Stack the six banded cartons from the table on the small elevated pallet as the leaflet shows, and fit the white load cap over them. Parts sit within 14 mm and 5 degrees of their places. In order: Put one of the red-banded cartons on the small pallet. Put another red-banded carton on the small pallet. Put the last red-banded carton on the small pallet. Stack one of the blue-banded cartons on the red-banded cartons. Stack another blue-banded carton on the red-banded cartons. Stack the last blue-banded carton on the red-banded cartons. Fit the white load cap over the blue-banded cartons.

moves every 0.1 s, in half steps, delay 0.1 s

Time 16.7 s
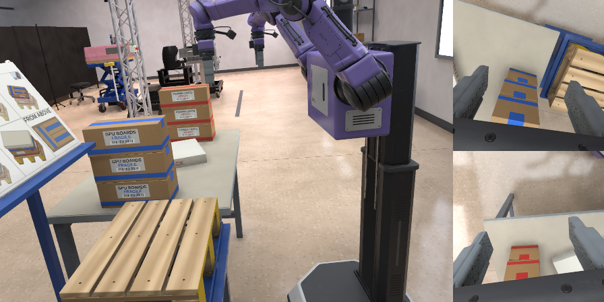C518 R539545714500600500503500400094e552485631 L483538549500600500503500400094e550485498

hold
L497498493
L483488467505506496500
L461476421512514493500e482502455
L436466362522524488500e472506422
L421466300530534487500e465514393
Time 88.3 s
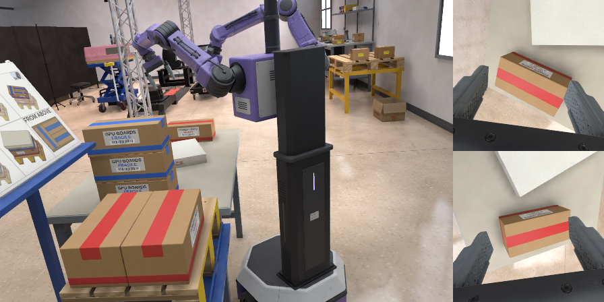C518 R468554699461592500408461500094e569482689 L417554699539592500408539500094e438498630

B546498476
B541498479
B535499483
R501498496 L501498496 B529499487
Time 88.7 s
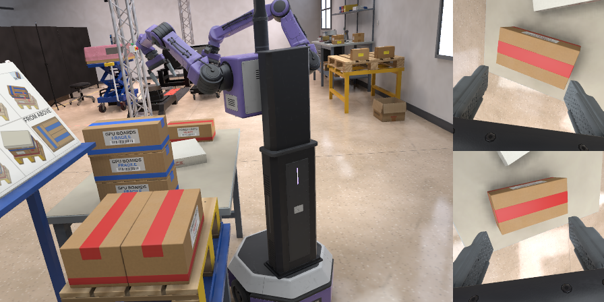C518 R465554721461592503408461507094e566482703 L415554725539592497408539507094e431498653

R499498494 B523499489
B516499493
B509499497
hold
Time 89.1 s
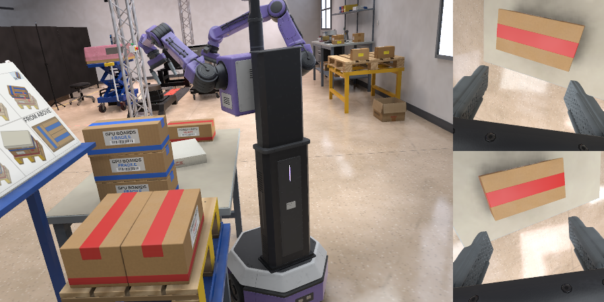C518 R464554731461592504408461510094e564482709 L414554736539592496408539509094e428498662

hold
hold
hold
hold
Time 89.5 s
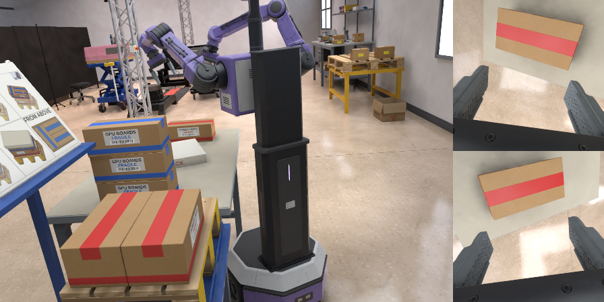C518 R464554731461592504408461509094e564482709 L414554736539592496408539509094e428498662

hold
hold
hold
R494508494 L494508494 B500500500
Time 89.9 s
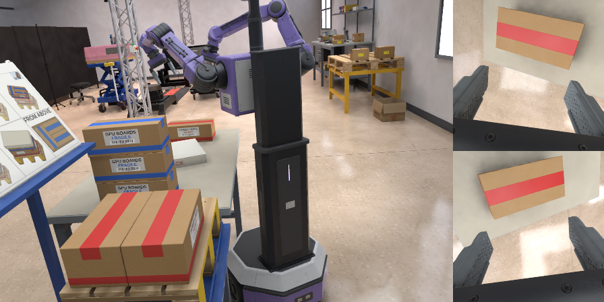C518 R464554731461592504409461510094e565482709 L414554736539592496408539510094e428498663

R488522492500498500500 L488520490500498500500
R487544491 L484544487
R486566493 L484566487
R490592493500498500500 L488592492
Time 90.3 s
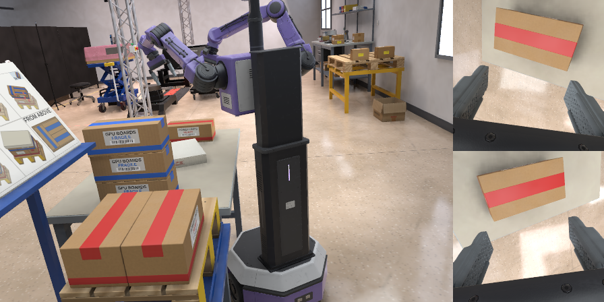C518 R463558730461592504408461509094e562483709 L413558735539592496408539509094e427499661

R495612497 L495612497
R500624500 L498624499
R502628501 L500628500
R501628498e455538521 L500630500
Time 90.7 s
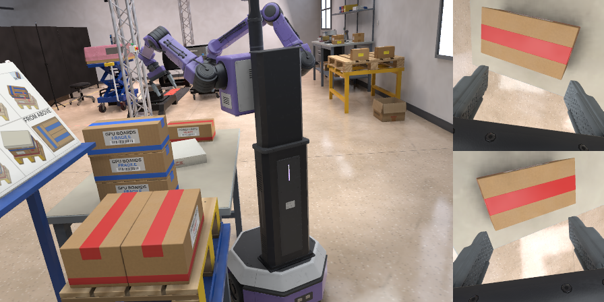C518 R462575730461592503408461508094e555487711 L412575734539592496408539509094e424503663

R502628497 L501628498
R501616498 L501616498
R503602499 L500600500
R503576499 L500576500
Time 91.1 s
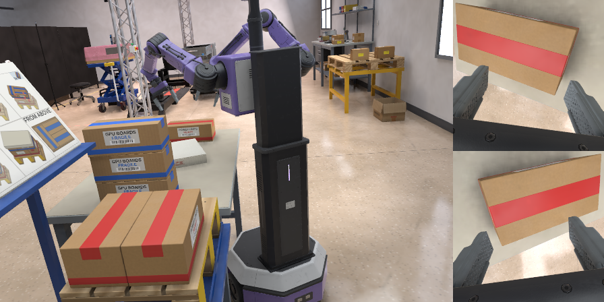C518 R462595730461592503408461508094e548494714 L412595734539592496408539509094e422510667

R501552498 L500552500
R501528498 L501528498
hold
hold
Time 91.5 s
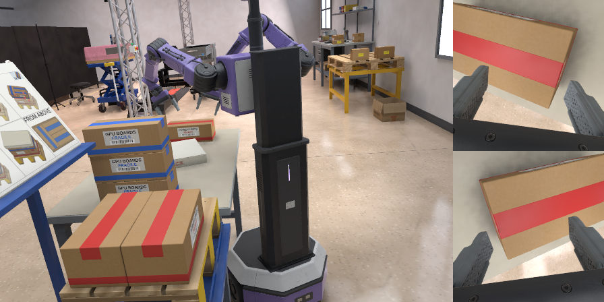C518 R462603729461592503408461508094e545497715 L412604734539592496408539509094e421513669

hold
L500500500
hold
R500502500 L502502501
R500508500 L504508501
R499518502 L506518502
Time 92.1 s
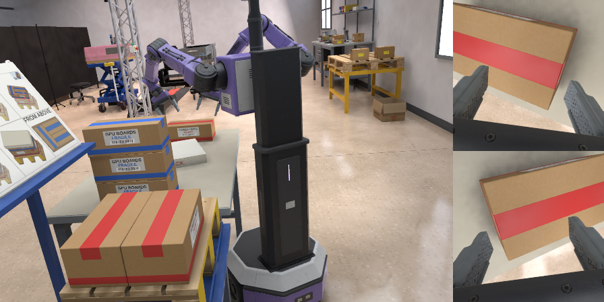C518 R462604729461592504408461508094e545497715 L412604734539592496408539509094e421513669

R499532502 L506532502
R496544502 L506544502
R492556502e477536516 L507554500
R490556501e478540519 L510556499
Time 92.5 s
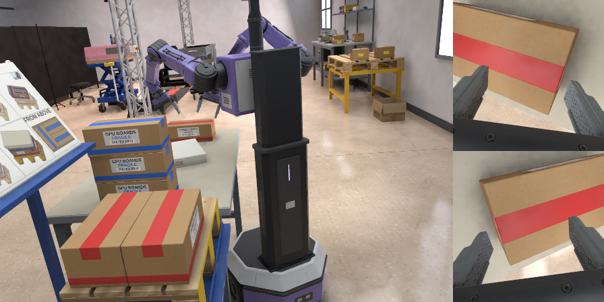C518 R461609730461592503408461508094e542501716 L413609734539592496408539509094e421516671

R490550501e481538518 L510550499
R490536501e485530512 L510536499
R490522501e492522509 L509522497
R488512500 L514510497
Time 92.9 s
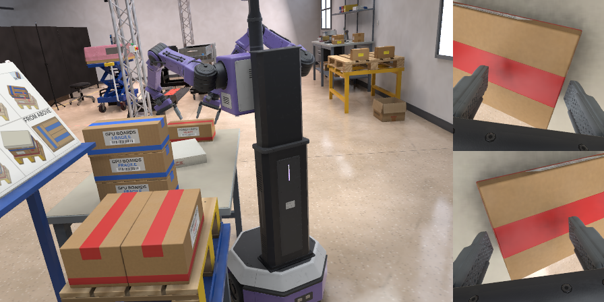C518 R460617730461592503408461508094e539506719 L414617734539592496408539509094e421519672

R480504501 L521504497
R476500501 L526500498
R477500502 L527500499
R474498502 L530498498
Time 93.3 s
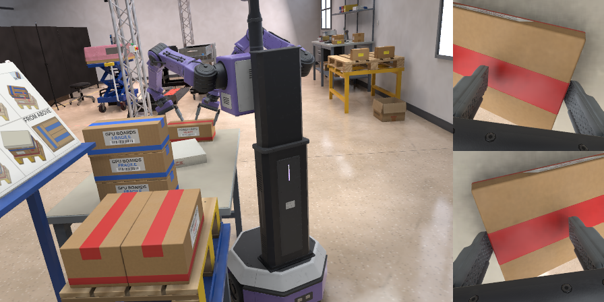C518 R458618730463593503407463508094e538508719 L415618734537593497408537509094e421518672

hold
hold
hold
hold
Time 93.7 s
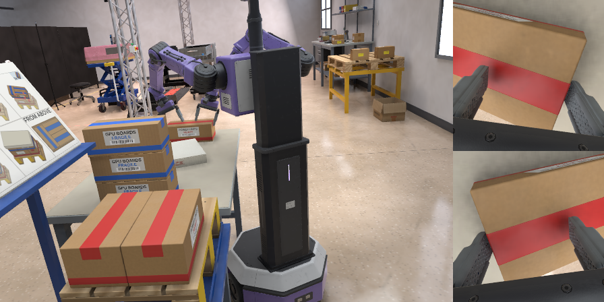C518 R458618730467594503406466508094e537509719 L415618734535594497407535509094e422517672

R476488501 L530490498
R476482501 L530482498
R476466501 L529468500
R476448501 L527452499
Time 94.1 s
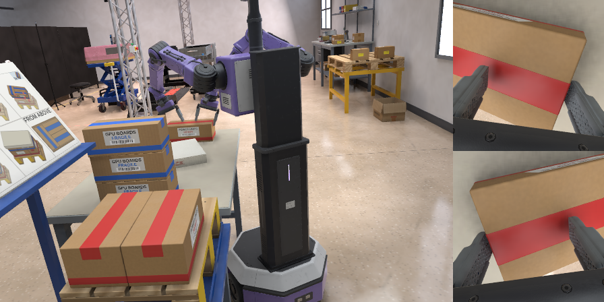C518 R458618730467594503406467508094e538509718 L416617734535594497407535509094e422516672

R477424502 L529434500
R481406500503502514500 L532418499499502490500
R488394497503506514500 L539404502499506490500
R494386494501510513500 L547396505499512490500
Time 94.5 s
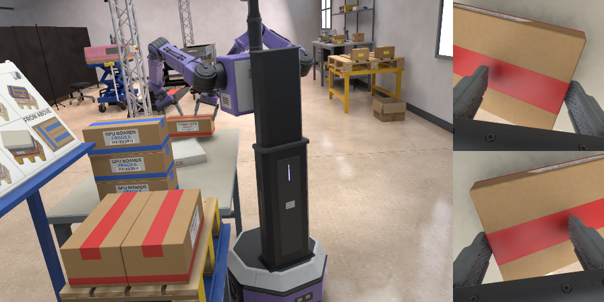C518 R458608730466594503406466509094e542502717 L416607734535594496407535509094e423510669

R504382491501516513500e549430470 L557392509499518490500
R513380487503522514500e554426459 L566390510499522490500
R517378485503524514500 L572388511499526490500
R518378483503526514500 L572388511499526490500
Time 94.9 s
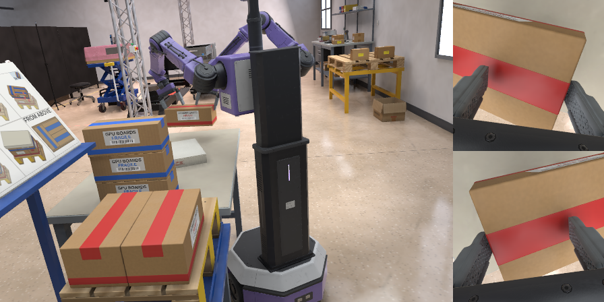C518 R463592728467594507408466519094e549491711 L421591736534594492408535518094e427503667

R513378487503522514500 L567388508499524490500
R507380490503518514500 L559390505499520490500
R498380496504512512500 L547390502
R491380499 L538390501499510490500
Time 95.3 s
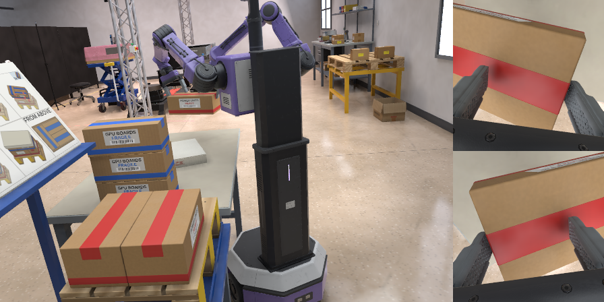C518 R468575725468594510410466528094e558483704 L427574738533594489410535527094e431498666

R484380502 L531390497
R483380503e539482492 L528388497
R481380504 L527388496
R481380504503502514500 L527390496
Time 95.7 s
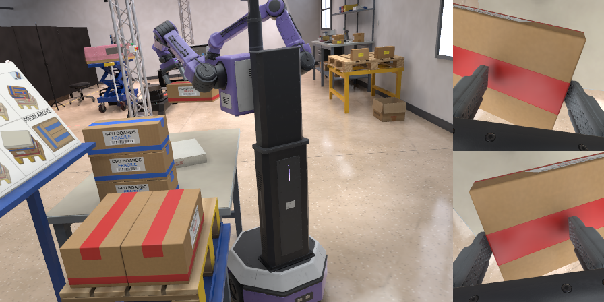C518 R468559725468594511410467529094e564479702 L428558738533594488411535528094e434495665

R482384505 L527394496
R483390503 L528400494
R483402503 L528412494
R482416502e516498505 L528426494
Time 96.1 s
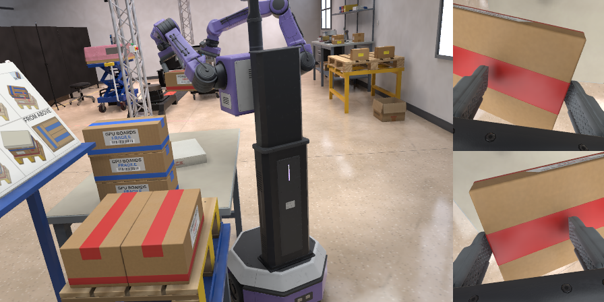C518 R468544725468594511410467529094e567478701 L427543738532594488411535528094e436493665

R482436502e512502515 L528444494
R482452502e511504519 L527460496
R482466505 L527474496500502488500
hold
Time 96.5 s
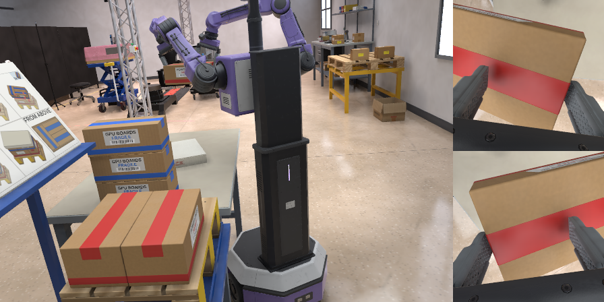C518 R468537725468594511410466529094e568478703 L427537738532594488411535528094e437493665

hold
hold
R484484502
hold
B498500503
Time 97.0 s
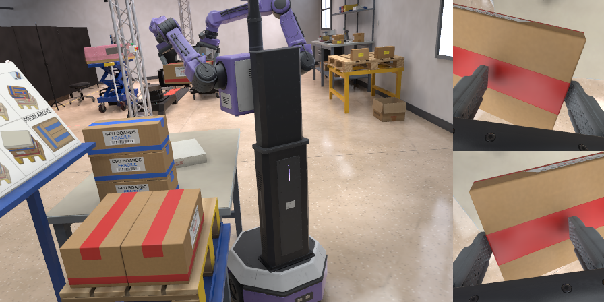C518 R468537725468594511410466528094e568478703 L427536738533594488411535528094e437493665

B494500511
B487500523
B480499536
R482482491 L527488484 B473499548
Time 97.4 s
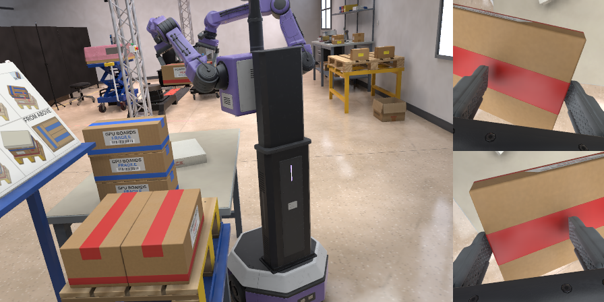C518 R465537718467594509409466523094e566478701 L423537728533594490409535522094e438493655

B468498557
B463498564
B459498571
B456497575
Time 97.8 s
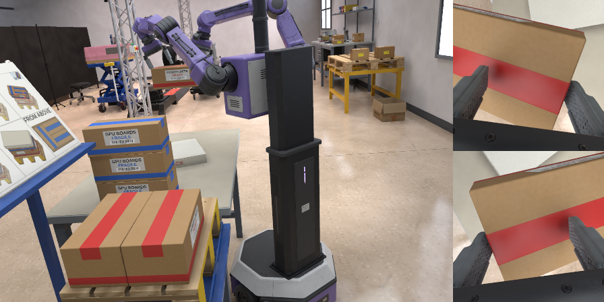C518 R458537689466594503406466506094e561478692 L415537691535594496406535506094e443493623

R486482496 L532490499 B455497580
L530490498 B455497580
B456497578
B458497575
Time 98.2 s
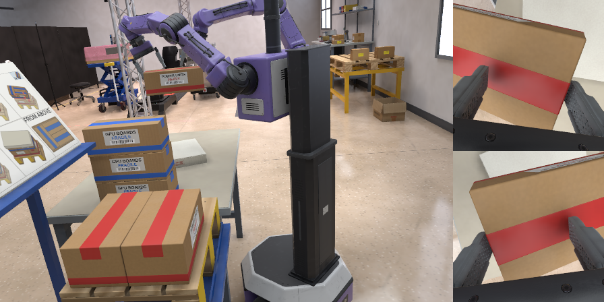C518 R458537652467594495407466484094e557478679 L415536644535594505408535484094e458493585

B462497569
B466498560
L528492516 B471498550
R486486500 L526494519 B477499539
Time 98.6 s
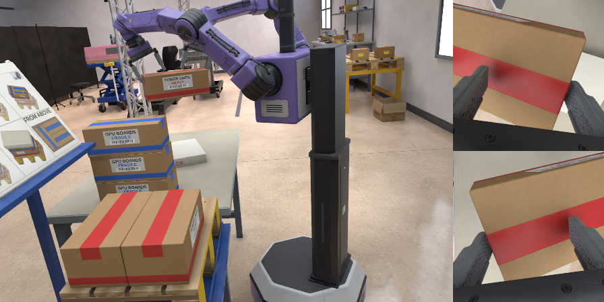C518 R464537624468594489412466467094e556478670 L424536609533594511412535467094e476493559

B484499528
L523494523 B491499516
R483486501 L522494524
hold
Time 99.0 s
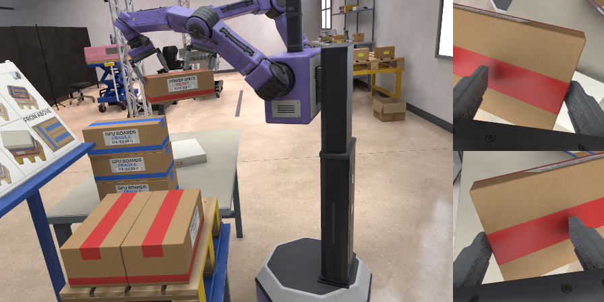C518 R467537617469594487414466463094e556478667 L427536600532594513414535462094e483493552

hold
hold
hold
B500500500
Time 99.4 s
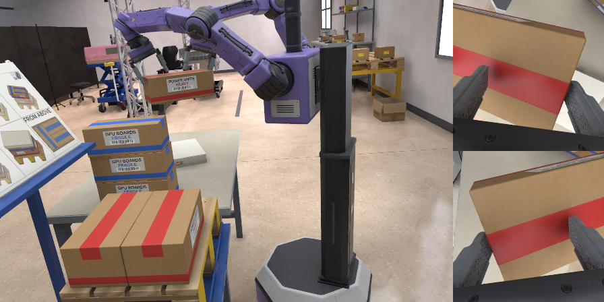C518 R466537618469594487414466463094e556478667 L427536600532594513414535462094e482493552

hold
hold
hold
B499500502
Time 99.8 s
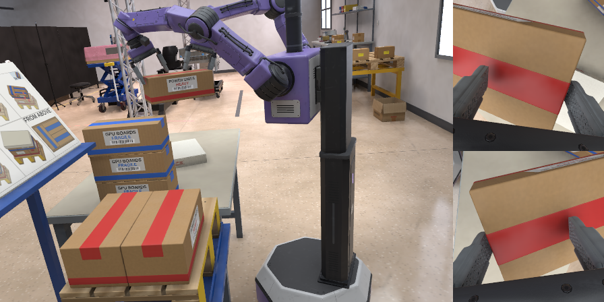C518 R466537618469594487414466463094e556478667 L427536601532594513414535462094e482493552

B494500510
B487500522
B480499534
L532488507 B474499545
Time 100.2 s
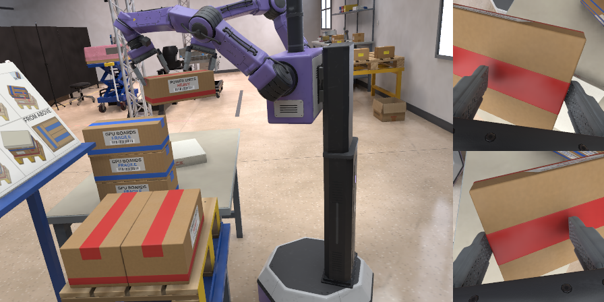C518 R469537610470594485416466457094e556478664 L431537590532594514417535457094e490493544

R493482481 B468499554
L528490512 B463498562
B460498571
B457497576
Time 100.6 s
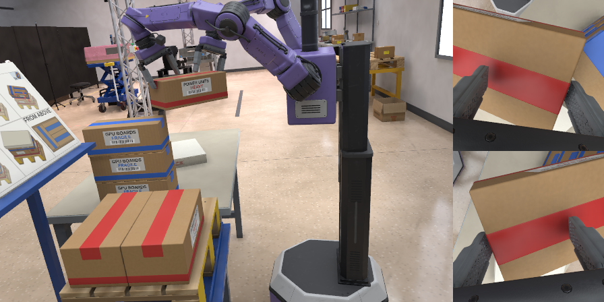C518 R482537584473594480425466443094e558478654 L449537558529594520426535443094e514493524

L524490518 B455497578
B455497579
R493482488 B456497577
L518490527 B458497575
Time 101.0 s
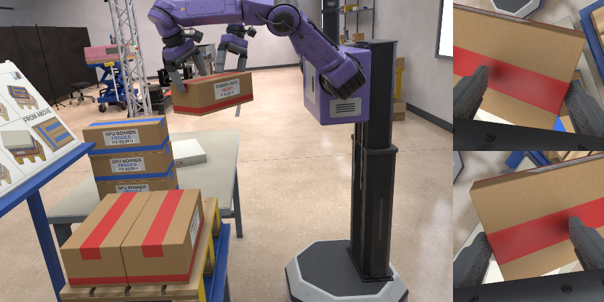C518 R506537556478594474440466427094e563478642 L479536523523594526441535427094e550493506

B461497569
B466498560
B471498550
L508492532 B477499540
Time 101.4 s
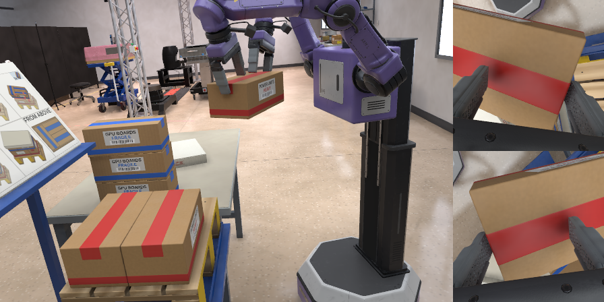C518 R529537539483594471455466418094e569478634 L508536502518594530455535418094e581493498

R488486490 L505494532 B484499529
R488486490 L502494533 B491499516
R488486490 L500494533
hold
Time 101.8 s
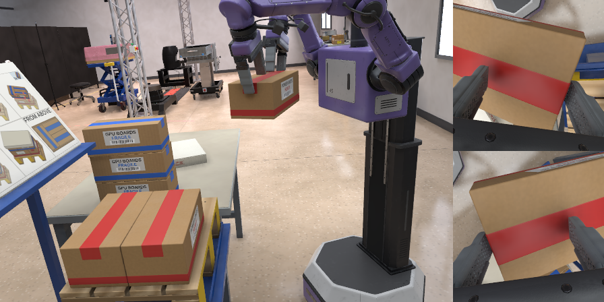C518 R536537536485594470459466415094e571478632 L517536497516594531459535415094e591493497

hold
hold
hold
hold
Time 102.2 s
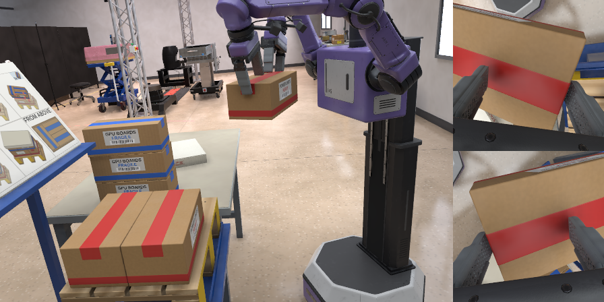C518 R535537536485594470459466415094e571478632 L517536497516594531459535416094e590493497

R495484485 L510492528
hold
hold
hold
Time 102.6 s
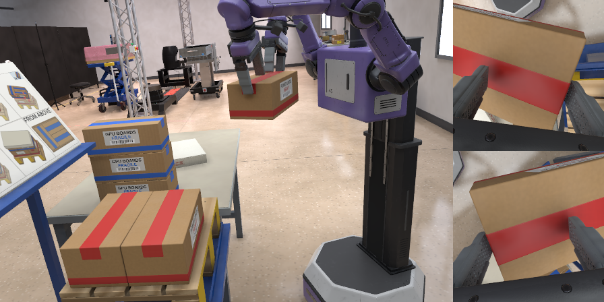C518 R535537536485594470459466415094e571478632 L517536497516594531459535415094e591493497

hold
R493484493488498504500 L511492534511500498500 B500500500
R486484503488494504500 L510492540511496498500
R477484521488486504500 L508492553510488499500
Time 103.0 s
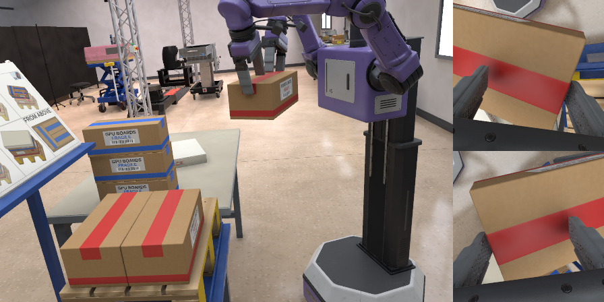C518 R535537536485594469460466415094e571478633 L517536497516594531461535415094e591492497

R467484538488478504500 L508490568510480499500
R456486555488470504500 L509490585510470499500
R449484570488462504500 L510490598510464499500
R445486576487458501500e439534592 L509488606510458499500
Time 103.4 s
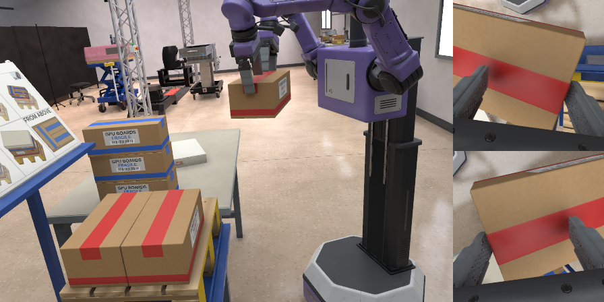C518 R529537546490594467474466410094e565480643 L517537505511594533474535410094e595488499

R442486577487456501500e439540592 L507488613512456500500
R443488575487456501500e442546584 L508488615512456500500
R444488573487456501500e450548575 L507488617511456502500
R447488570487456501500e454550566 L508488618511456502500
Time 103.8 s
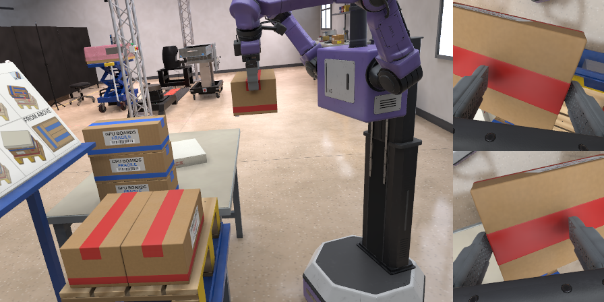C518 R519537561499594466497466406094e556486656 L518537518502594535497535406094e601482505

R450486568488456500500e460548557 L507488620511456502500
R452486566488456500500e461548548 L505488623511456502500
R453488565488454500500 L502488624511456502500
R455488561488454497500 L501488625512456503500
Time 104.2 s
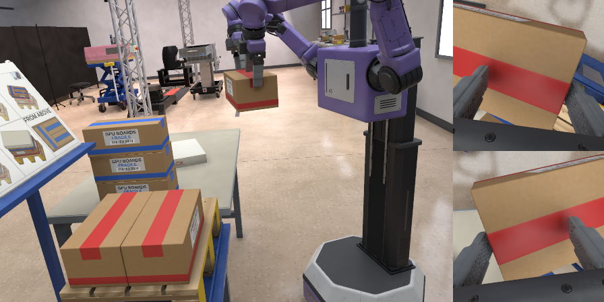C518 R509537575508594467520466408094e550494664 L518537533493594533520534408094e607477515

R456488560488454497500 L501488625511456505500
R460488557488454497500 L500488627511454505500
R461488556488454497500 L498486626510454507500e522490546
R462488554488454497500 L496486626510454507500e516494523
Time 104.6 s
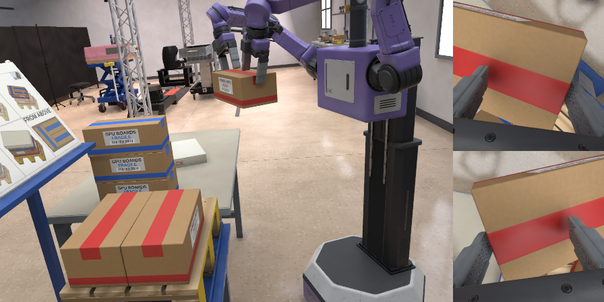C518 R500537587517594470542465416094e546499666 L519537549485594531543534416094e611475526

R463488552489452495500 L493486627510454507500e506498509
R465488549491452496500 L491486626510454507500e500500514
R469488547491452496500 L490486625510454507500e495502526
R475488541491456496500 L489484618509458508500e492504533
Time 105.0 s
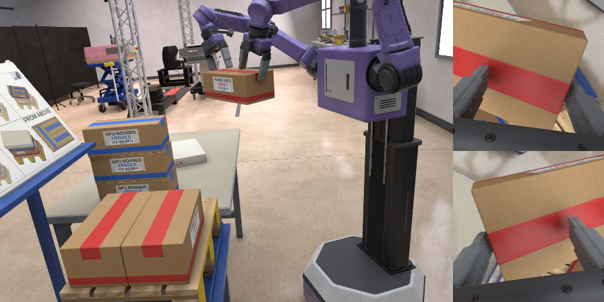C518 R491537599524594474561465429094e542503665 L519537566477594525561534429094e612474529

R482488534491460496500 L490484606509462508500e493504536
R494488520491468496500 L491484583509470508500e495504530
R503488507492478494500 L489484560509478508500e495504523
R512490493492486494500 L489484538
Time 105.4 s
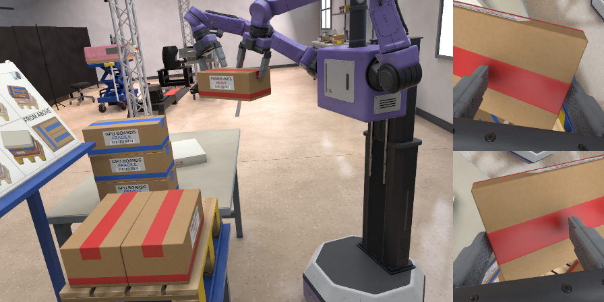C518 R485536606528594478572465440094e539506661 L518537579473594521572534440094e611475534

hold
hold
hold
hold
B504500504
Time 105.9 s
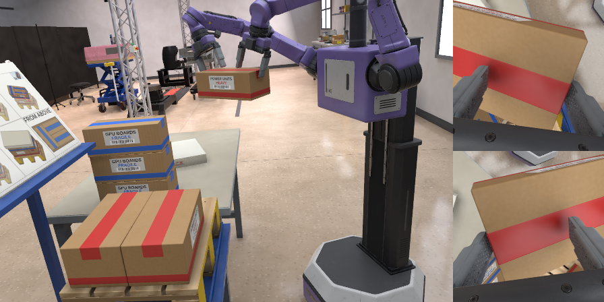C518 R485537607528594479573465441094e539506661 L518537580473594520574534441094e610475535

B515500515
L488486511 B530501532
R513492473 L481490504 B544502550
R508496467493494493500 B554503561
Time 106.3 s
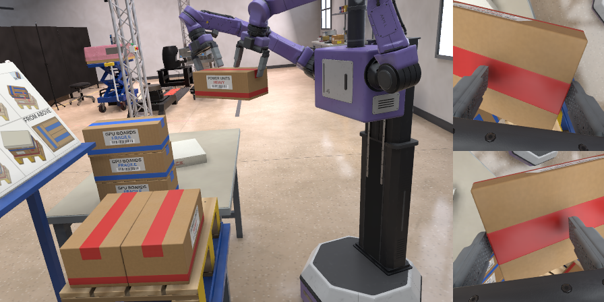C518 R478536598529594480576465446094e524506651 L513537573471594518576534445094e604475531

L479490496509496508500 B559504565
B558504564
R533484483 B552504557
B542503545
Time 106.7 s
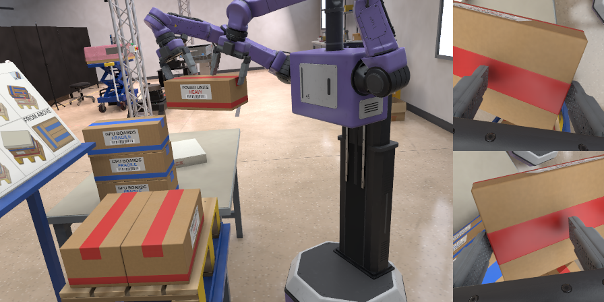C518 R454537559533593487585465461094e492506621 L493538541469594514585534461094e593475518

R535482494 L496480517 B529502529
B514501513
R532484502 L491480521 B512501511
L493480522504498512500 B522501522
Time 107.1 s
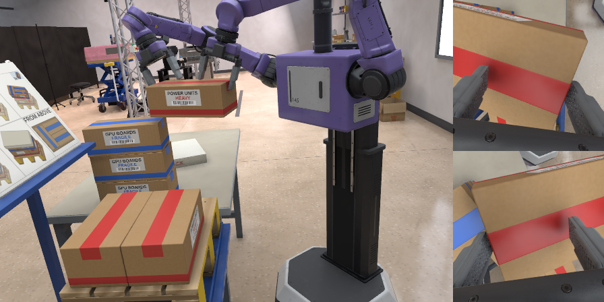C518 R448537541534594490588465467094e482506610 L488538526468594511588534468094e590475513

R528486490 B533502533
B532502533
B520501519
R530490491 B507501504
